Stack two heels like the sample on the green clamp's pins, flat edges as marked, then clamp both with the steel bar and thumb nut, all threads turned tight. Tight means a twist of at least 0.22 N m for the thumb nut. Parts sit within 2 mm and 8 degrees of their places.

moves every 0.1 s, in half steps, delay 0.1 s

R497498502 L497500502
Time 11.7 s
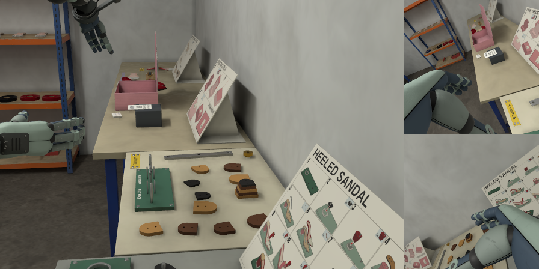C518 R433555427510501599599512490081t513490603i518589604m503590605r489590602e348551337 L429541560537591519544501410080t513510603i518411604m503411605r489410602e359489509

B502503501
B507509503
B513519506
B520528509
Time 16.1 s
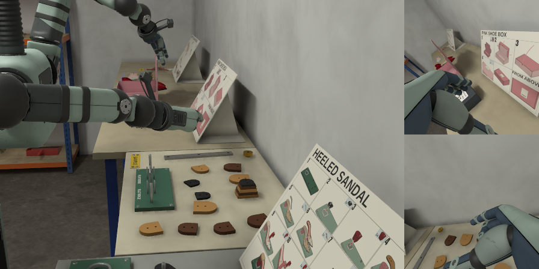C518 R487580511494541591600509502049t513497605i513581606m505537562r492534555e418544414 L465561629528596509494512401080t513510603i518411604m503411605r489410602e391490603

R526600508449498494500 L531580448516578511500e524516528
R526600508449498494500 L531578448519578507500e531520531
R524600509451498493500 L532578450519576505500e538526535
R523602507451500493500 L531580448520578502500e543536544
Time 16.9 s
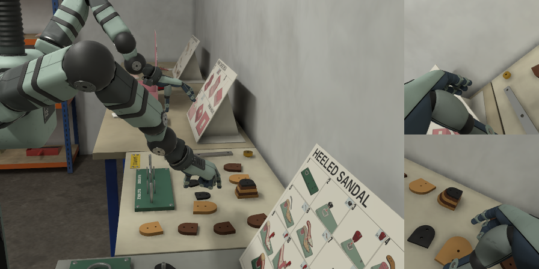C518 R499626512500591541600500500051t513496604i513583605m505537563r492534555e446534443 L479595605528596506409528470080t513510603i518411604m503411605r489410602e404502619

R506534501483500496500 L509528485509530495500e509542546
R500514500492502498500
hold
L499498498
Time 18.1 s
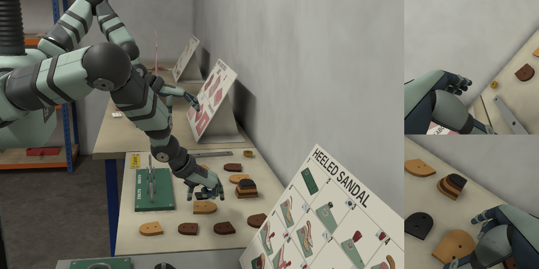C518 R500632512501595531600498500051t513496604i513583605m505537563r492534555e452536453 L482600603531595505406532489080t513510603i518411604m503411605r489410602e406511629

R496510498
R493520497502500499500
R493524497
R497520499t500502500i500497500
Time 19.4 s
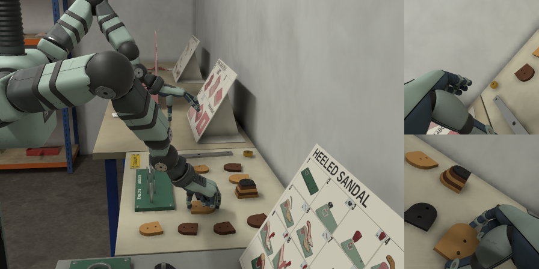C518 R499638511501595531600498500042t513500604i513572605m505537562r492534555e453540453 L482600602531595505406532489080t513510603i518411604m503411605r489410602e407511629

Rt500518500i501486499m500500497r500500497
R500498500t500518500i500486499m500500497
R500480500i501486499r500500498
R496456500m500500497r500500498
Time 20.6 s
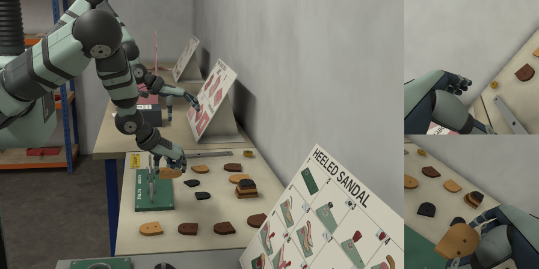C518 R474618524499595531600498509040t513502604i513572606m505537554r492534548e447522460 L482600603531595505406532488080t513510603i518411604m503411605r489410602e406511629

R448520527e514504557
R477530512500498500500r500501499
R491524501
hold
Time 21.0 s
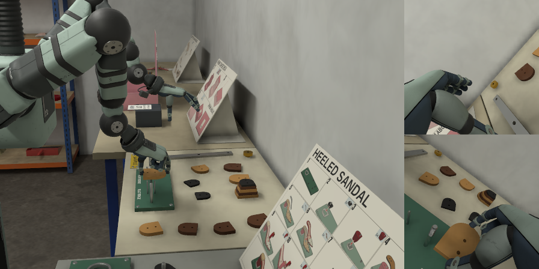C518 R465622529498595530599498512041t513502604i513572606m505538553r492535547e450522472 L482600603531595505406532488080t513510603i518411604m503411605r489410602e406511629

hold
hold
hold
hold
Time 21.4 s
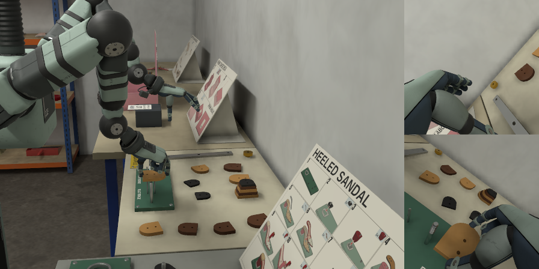C518 R465622529498595530599498512041t513502604i513572606m505538553r492536547e450523472 L482600603532595505406532489080t513510603i518411604m503411605r489410602e406511629

R500502496500498500500
R499506491501496502500
R500508493
R498510497
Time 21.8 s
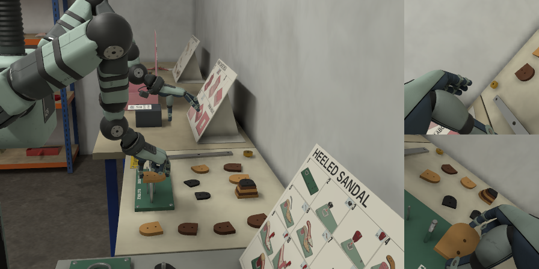C518 R465623528497595531599499514041t513502604i513572606m505538553r492536547e451524470 L482600603531595505406532488080t513510603i518411604m503411605r489410602e406511629

R497514499
R497518499
R499526498
R499532498
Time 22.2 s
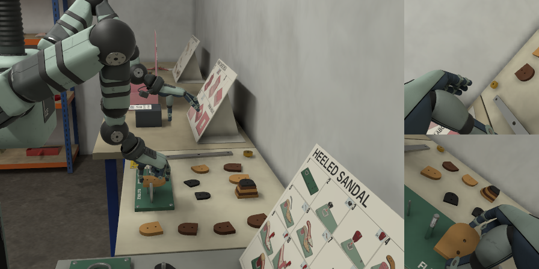C518 R465627528497595531599499514041t513502605i513572606m505538553r492536547e452527469 L482600603532595505406532488080t513510603i518411604m503411605r489410602e406511629

R499536498
R497536499
R497522499
R497506499
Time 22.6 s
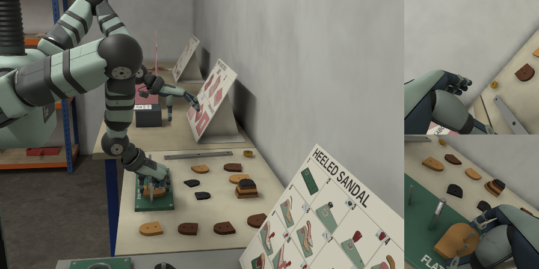C518 R465635528497595531599499514041t513502605i513572606m505538553r492536547e455534470 L482600603531595505406532489080t513510603i518411604m503411605r489410602e406511629

hold
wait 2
Li499500500m500506500r500501500
Li498500500m500528495r500517501
Li496500500m501547477r501544490
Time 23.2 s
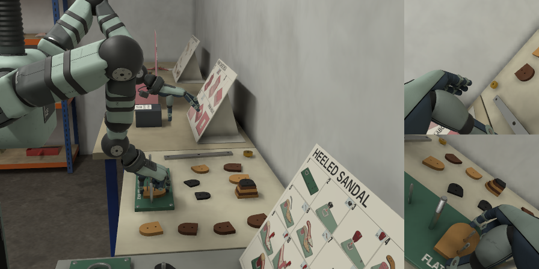C518 R465635528497595531599499514041t514502605i513572606m505538553r492536547e456535470 L482600603531595505406532489080t513510603i517411604m503414605r489411602e406511629

Li496500500m502544463r502553464
Lm502525466r502538456
Lm502508481r501514467
Lm500502493r501502487
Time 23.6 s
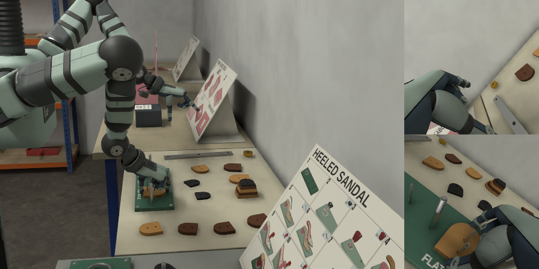C518 R465635528497595531599499514041t514502605i513572606m505538553r492536547e456535470 L482600603531595505406532488060t513510603i513412604m505463569r491467566e406511629

Rt500517500r500501500 Lm500500495r500500495
Rt499513500i500488499 Lr500499496
Rt500504500i500496500r499500500 Lr500499497
R499498498t500499500i500501500r500499500
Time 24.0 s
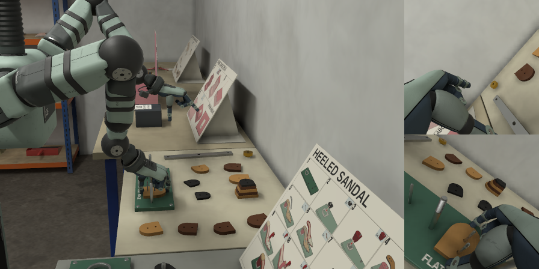C518 R465635528497595531599499514041t513502604i513572605m505538553r492536547e456535470 L482600603531595505406532489060t513511603i513412604m505463563r491466556e406511629

hold
Rt500499500i500501500 L500500496t500498501i500502501
L514508484498502501500t500495501i500505501
R498494501t500497500i500503500 L529520471496502505500
R499472498499500498500t500495500i500507500m500499503r500499502 L546532453492504510500t500496501
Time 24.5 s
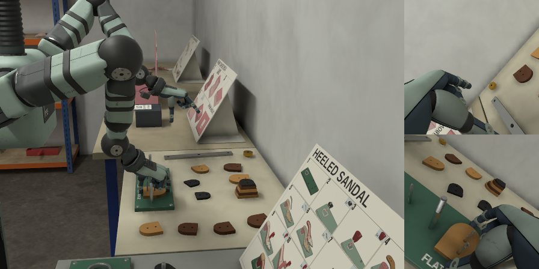C518 R465634528497595531599499514044t513499604i513574605m505538553r492535547e456534470 L484602601531595504406531489056t513508604i513416605m505463562r492466556e408511628

R505448492t500496500i500507500m500500505r500499504 L559542440490504511500t500489503i500509502m500500498r500500498
R520428471494502494500t500499500m500500505r500499506 L567546433488506512500t500499500i500499500m500501500r500500499
R537420449490502487500t500502500m500500505 L569548432488506512500t500500501i500502500
R551426431486504481500t499502500m500499504r500500504e454452432 L569548432490506513500t500495501i500507501m500500499r500500499
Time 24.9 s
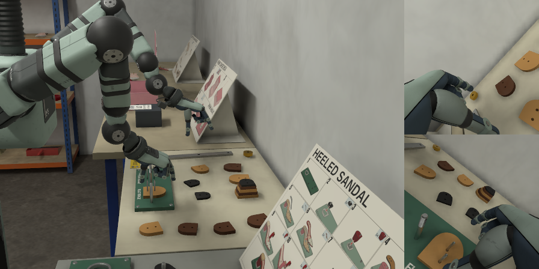C518 R469623524500596528599496513052t513495604i513581605m505537558r492534552e451525467 L497612588522597496403522490048t513502605i513420606m505464562r492466555e423516619

R560438418482504478500m500499504r500500503e457472426 L569548429491506512500t500502499i500498499m500499500r500500501
R565446415481504477500 L570548431490504511500t500502499
R567448414481504477500 L570548434488504512500m500500501
R564450416482504478500 L567546438488506512500
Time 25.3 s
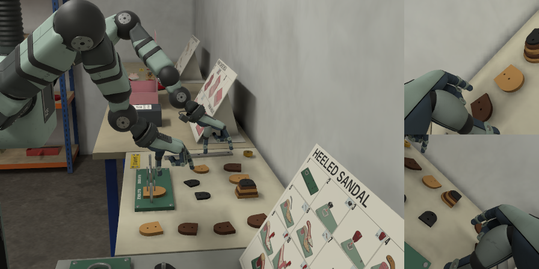C518 R483610507517597515597481512049t512497604i513582605m505536562r492534555e441517452 L512623573512599488401511493049t513503605i513419605m505463562r492466555e436528607

R558452422485504479500 L559542443490506511500i500499500
R545462439487504482500 L547532455494504509500
R532474457490502487500 L532520468496502505500
R515486479 L515510486
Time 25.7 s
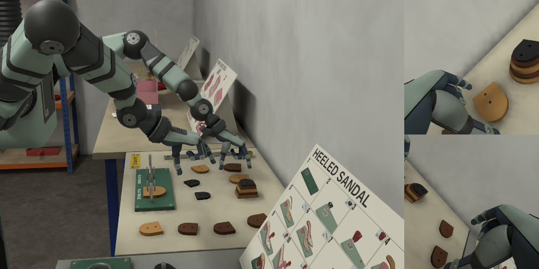C518 R495601491530595505594469512049t512497604i513582605m505536562r492534555e432517439 L524631561503598482400503496051t513504605i513417605m505463562r492466556e444542596

L503502498
R498496504499500498500
R498498504
hold
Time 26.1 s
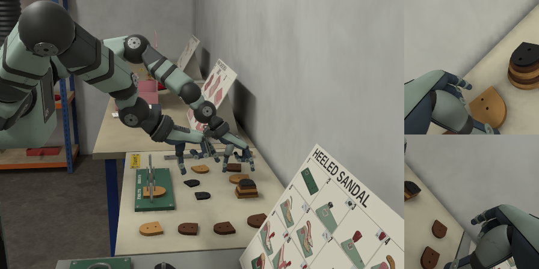C518 R496600490532595503594467513049t512497604i513582605m505536562r492534555e431518437 L525632559503598481400502496051t513504605i513417605m505463562r492466556e445545593

hold
hold
R495498503 L497498502
L495496503
hold
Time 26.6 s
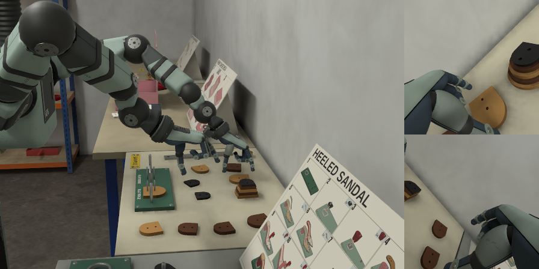C518 R496600490532595503594468513049t512497604i513582605m505536562r492534555e431518437 L525632559503598481400503496051t513504605i513417605m505463562r492466556e445545593

hold
hold
L502514499498502501500
L502528496498504501500
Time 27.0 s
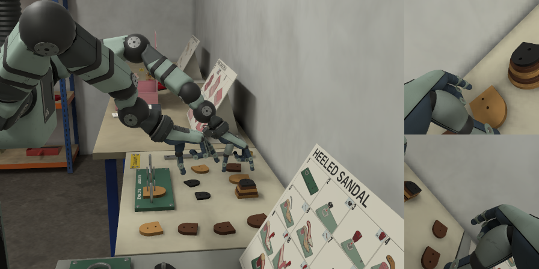C518 R496600490532595503594468513049t512497604i513582605m505536562r492534555e431517437 L525632560503598481400503496051t513504605i513417605m505463562r492466556e445545593

L501532497
L499526498500502500500t500499500i500502500
L497518499t500496500i500505500
R497498502 L498510501t500496500i500505500
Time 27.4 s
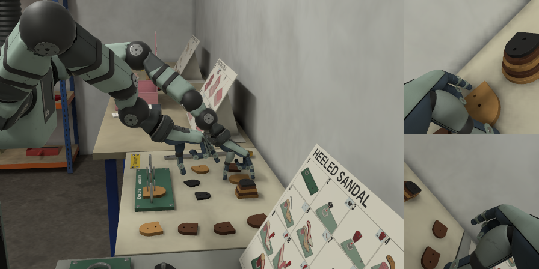C518 R496600490532595503594468513049t512497604i513582605m505536562r492534555e431517437 L526638559502598481400502498050t513503605i513419605m505463562r492466556e446550592

Lt500495500i500505500
Lt500494500i500505500
L498504501t500493500i500505500
Li500505500
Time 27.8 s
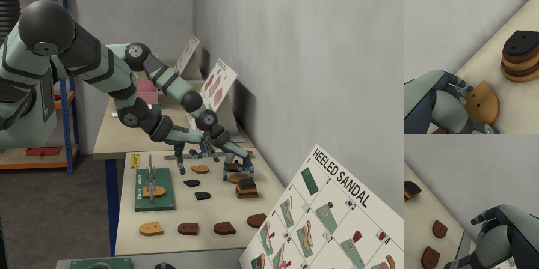C518 R496600490532595503594467513049t512497604i513582605m505536562r492534555e431517438 L526639559502598481400502498046t513503604i513425605m505463562r492466556e447551592

Lt499492501i499505500
Lt499492501i499505500
L497504502t499494501i500502500
Lt500488501i501507500m500500499r500500499
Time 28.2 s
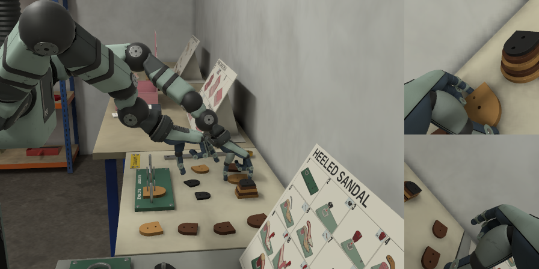C518 R496600490532595503594467513049t512497604i513582605m505536562r492534555e431517438 L526639559502598481400501498043t513502604i512429605m505463562r492466556e447551592

Lt500483500i501513499m500500497r500500497
Lt500481500i501514499e500516512
Lt500481500i501514499m500500497e499524522
Lm500500497r500500498e500530523
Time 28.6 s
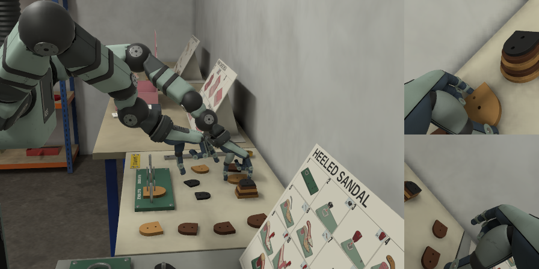C518 R496600490532595503594467513049t512497604i513582605m505536562r492534555e431518438 L526639559502598481400501498041t513500604i512430605m505463560r492466553e446552593

Lr500500498e499528522
Re506502501 L498504504m500500497r500500498e498532520
L496500505502502499500e496524521
L488484503500512500500m500500498r500500498e494500525
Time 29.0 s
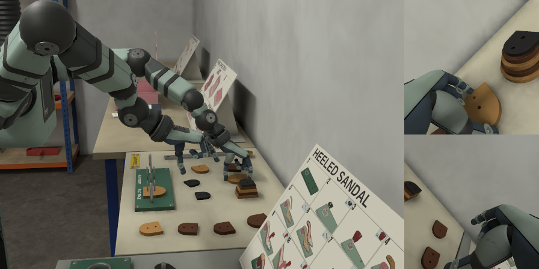C518 R496600490532595503594468513049t512497604i513582605m505536562r492534555e431517438 L526639558502598480400501499041t513500604i512430605m505463556r492466551e446556598

L477468500499528498500m500500498e492478533
L461462498499550498500e484470547
L447470497502566499500i501515498m500499498r500499498e485476544
L443478495500574500500
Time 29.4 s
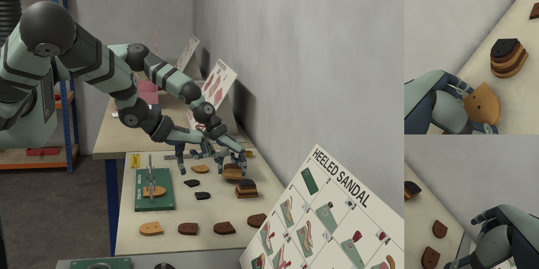C518 R496600490532595503594468513049t512497604i513582605m505536562r492534555e431518437 L520633558496598481403501526040t513499604i512429606m505463554r492466549e444553605

L442484493500578500500
L442486493500578500500
L442486493500578500500i502515499r500499499
L442484493500576500500
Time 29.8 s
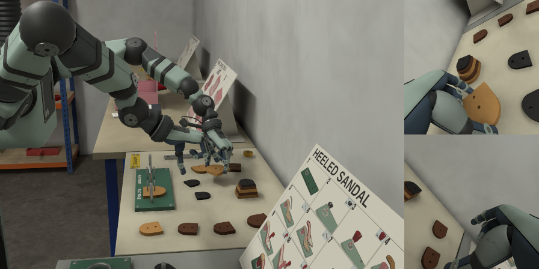C518 R496600490532595503594468513049t512497604i513582605m505536562r492534555e431518437 L507630557487598486432501574041t513499604i512429605m505462553r492465548e442549611

L439486493500576500500
L439486493500576500500
L441488492501576502500
L439488493501578502500
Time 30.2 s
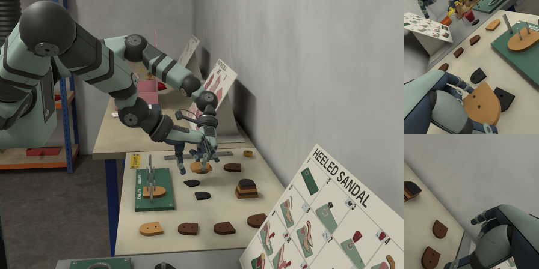C518 R496600490532595503594468513049t512497604i513582605m505536562r492534555e431518437 L495627556482598495483502598041t512499604i513429605m505462553r492464547e442546608

L439486493500578500500
L438486491500576500500
L438488491500576500500
L439486493502576499500
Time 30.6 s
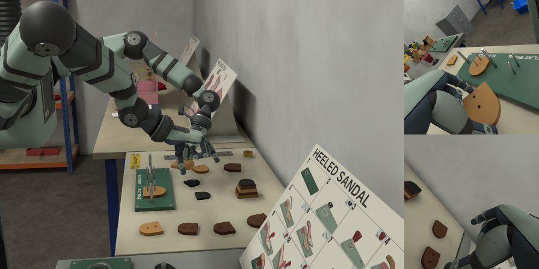C518 R496600490532595503594468513049t512497604i513582605m505536562r492534555e431518437 L482625555482598506539502592041t512499604i513429605m505462553r492464547e444543599

L438488494503576501500
L436488492501576502500
L436490492500576500500
L440492494500572500500
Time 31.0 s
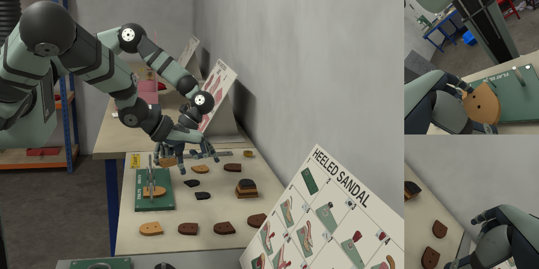C518 R496600490532595503594468513049t512497604i513582605m505536562r492534555e431518437 L470622553488598515583502556041t512499604i513429605m505462553r492464547e443536585

L446498496502564499500
L461508498502546499500
L476514499500528500500t502483500
L488510500
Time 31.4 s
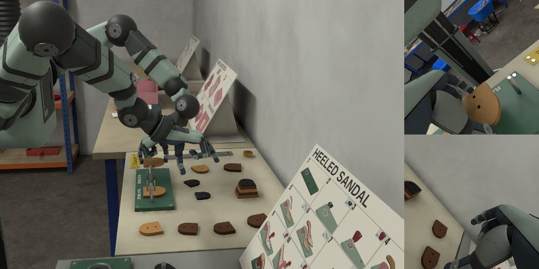C518 R496600490532595503594467513049t512497604i513582605m505536562r492534555e431518437 L460623553496598519598501517041t512499604i513429605m505462553r492464547e439529569

hold
L498500504500500500500
hold
hold
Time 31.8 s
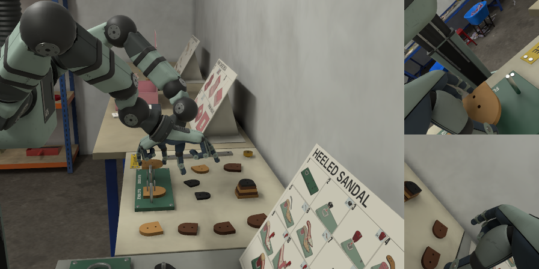C518 R496600490532595503594468513049t512497604i513582605m505536562r492534555e431518438 L460624553496598519599501515041t513499604i513429605m505462553r492464547e438529567

hold
L501498506500502500500
L505500511
L504504510
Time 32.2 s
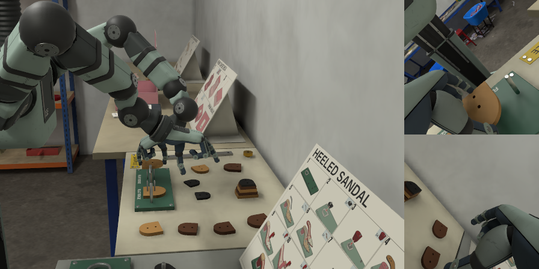C518 R496600490532595503594468513049t512497604i513582605m505536562r492534555e431518437 L460624553496598519599502514041t513499604i513429605m505462553r492464547e439530567

L500508504
L497512502502500499500
L497518502
L497526502
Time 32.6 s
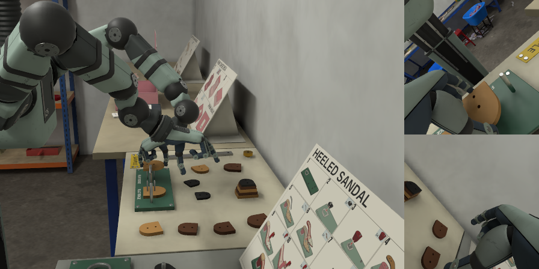C518 R496600490532595503594468513049t512497604i513582605m505536562r492534555e431518437 L461626554496598520599501514041t513499604i513429605m505462553r492464547e439531567

L498532501
L498536501
L498536501
L497522502
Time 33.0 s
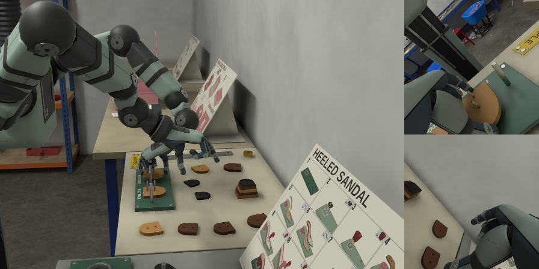C518 R496600490532595503594468513049t512497604i513582605m505536562r492534555e431518437 L461633554496598520599501514041t513499604i513429605m505462553r492464547e441536565

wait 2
Lt500488500i500512499
L498498501t500496500i500504500
Lt500501500i500499500
hold
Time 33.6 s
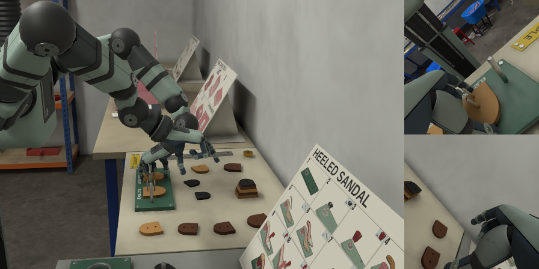C518 R496600490532595503594468513049t512497604i513582605m505536562r492534555e431518437 L460635554496598520599501514042t513500604i513428605m505462553r492464547e441538565

Lt500501500i500499500
R501500502500504500500t500502500i500499500 L498494501
R514510503505516504500t500503501i500498501 L498474504498498501500t500503500i500497500
R529524506510530508500t500508501i500493501m500500499r500500499 L501450509498490501500t500505500i500492500m500501503r500501502
R547540508513546510500t500501500i500499500m500501500r500499500 L508438525497464502500t499504500m500500505r500502505
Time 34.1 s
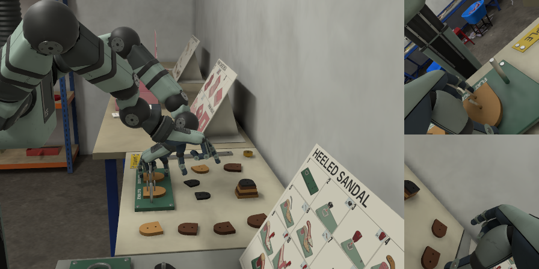C518 R497601490531595503595469508048t512499605i513581606m505536562r492534555e433517441 L460633554496598520599501514045t513502604i513426605m505462553r492464547e441536566

R561550512519560512500t500504500i500496500m500500499r500500499 L515438540493436504500t499501501m500500505r500502506
R569558514522570510500t500509500i500493500m500500497r500500498 L520450548490422506500t500498501m500500505r500501505e499482644
R570560511526572508500t500498499i500502499m500500501r500500501 L519464550489420505500t500497500m500501504r500500504e490494645
R568560508527572502500i500504499m500500501r500500501 L516472549490418504500m500501504
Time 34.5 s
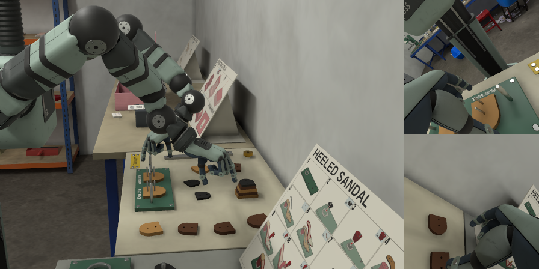C518 R510612491524597504591479465039t513504605i513575606m505537561r492534554e448521462 L464621561487598512586505552052t512505605i513419605m505463558r492466553e441529587

R567558506528572499500 L517474546491418501500
R565556507526568496500 L515476547490420499500r500500501
R560552506524564493500 L515478547490420499500
R545542505518550491500 L515478547489418497500
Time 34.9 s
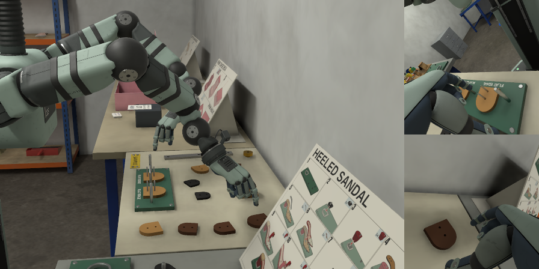C518 R525625493527596510560492421045t513500604i513579605m505537562r492534555e458539478 L467616570484599496541511591049t513503604i513419605m505464562r492466555e433528615

R532528502512534493500 L514478545490418495500
R516512499507518496500 L511478545491420494500
L513478544493420493500e420506573
L513478544495418491500
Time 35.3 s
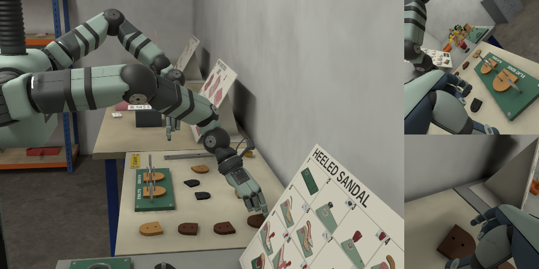C518 R533632495534594511536498407045t512500604i513579605m505537562r492534555e460552488 L471611580494598481482518597049t513502604i513419605m505464562r492466555e417527635

L515478543495418491500
L513478541496420490500
L515478540499418491500
L515478540501418490500
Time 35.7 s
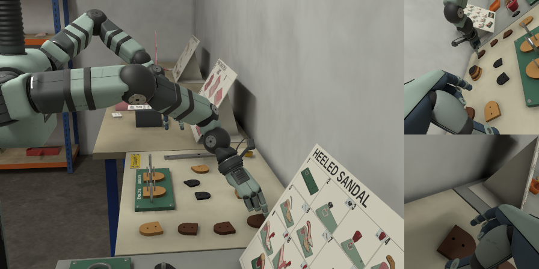C518 R533632495534593511536498407045t512500604i513579605m505537562r492534555e460552488 L475607589513597479431523569049t513502604i513419605m505464562r492466555e400529646

L514478538503420489500
L513480537504422491500
L514482534505426492500e541448449
L513484525505440492500
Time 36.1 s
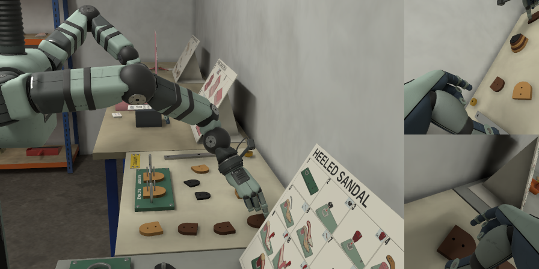C518 R533632494534593511536498407045t512500604i513579605m505537562r492534555e460552488 L479603598528596493406528519049t513502604i513419605m505464562r492466555e397524645

L509486515503458493500
L504492507502478496500
hold
hold
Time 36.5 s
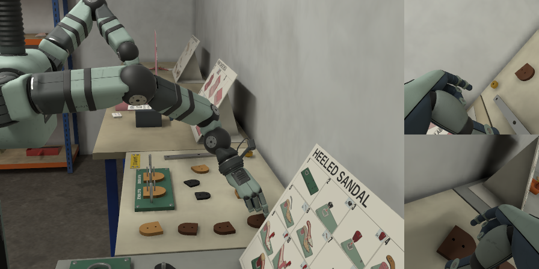C518 R534632494534593511536498407045t512500604i513579605m505537562r492534555e460552488 L481600603532595505406532488049t513502604i513419605m505464562r492466555e405515634

hold
L499498498
hold
R497500495 L500498496
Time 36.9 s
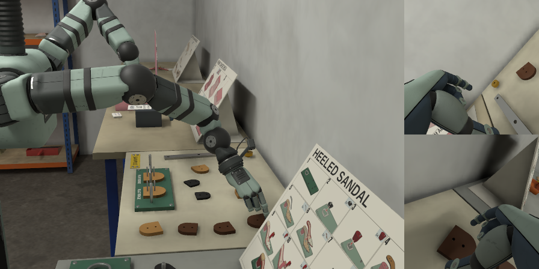C518 R533632494534593511536498407045t512500604i513579605m505537562r492534555e460552488 L481600604532595506406532488049t513502604i513419605m505464562r492466555e405515634

L499498494
R497498495
L498498497
hold
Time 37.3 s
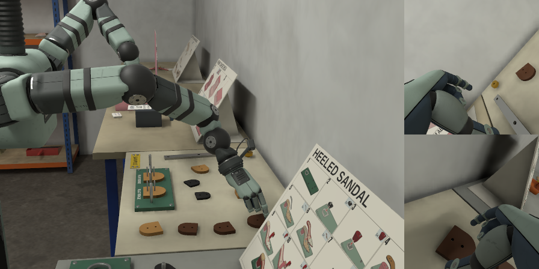C518 R533632494534593511536498407045t512500604i513579605m505537562r492534555e460552488 L481600603532595506406532488049t513502604i513419605m505464562r492466555e406514633

hold
R500510500500502500500
R500522500
R500526500
R499522498t500504500i500498500
